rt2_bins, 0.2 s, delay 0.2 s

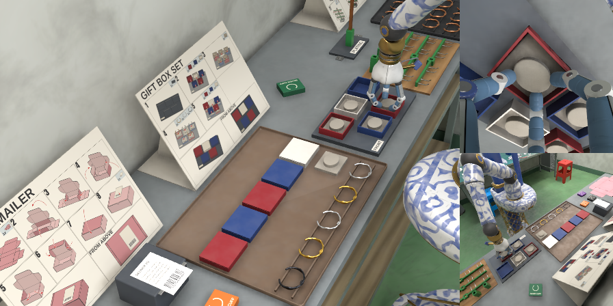R 419 -346 37, 2 0 -100, -23 97 -1, 35, tips 0 -37 146, 25 13 146, -10 6 146. Base. Camera -44 1222 1172, 42 -65 -63, -86 -50 -6

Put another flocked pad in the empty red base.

0 128 128 128 128 128 128 178 128 127 128 128 128 128 128 128 128 128 128 128
